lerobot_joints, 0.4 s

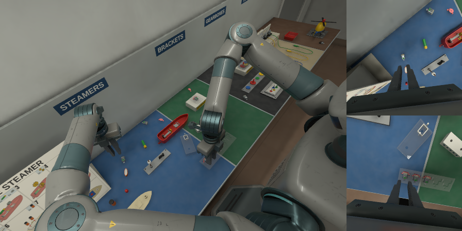R joints 114 2 -106 123 -74 63 110, 354 73 54, -7 1 -100, 5 -100 -1, 24. L joints 117 44 -118 85 -71 83 7, 668 355 125, 0 0 -100, -46 -89 0, 17. Torso joints 570. Base. Camera 173 387 786, 51 -40 -76, -70 -70 -11
{"right_j1.pos": 113.6, "right_j2.pos": 2.2, "right_j3.pos": -106.2, "right_j4.pos": 123.2, "right_j5.pos": -73.7, "right_j6.pos": 63.2, "right_j7.pos": 110.4, "right_grip.pos": 19, "left_j1.pos": 116.6, "left_j2.pos": 44.3, "left_j3.pos": -118.5, "left_j4.pos": 84.8, "left_j5.pos": -70.7, "left_j6.pos": 82.8, "left_j7.pos": 7.1, "left_grip.pos": 13, "t1.pos": 570.0, "forward.pos": 0.0, "left.pos": 0.0, "turn_left.pos": 0.0}

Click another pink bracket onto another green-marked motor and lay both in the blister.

{"right_j1.pos": 110.8, "right_j2.pos": 8.2, "right_j3.pos": -100.0, "right_j4.pos": 109.2, "right_j5.pos": -70.0, "right_j6.pos": 76.6, "right_j7.pos": 60.1, "right_grip.pos": 34, "left_j1.pos": 112.8, "left_j2.pos": 44.8, "left_j3.pos": -119.6, "left_j4.pos": 86.3, "left_j5.pos": -73.2, "left_j6.pos": 78.2, "left_j7.pos": 8.2, "left_grip.pos": 13, "t1.pos": 569.7, "forward.pos": -0.2, "left.pos": -0.2, "turn_left.pos": 0.0}
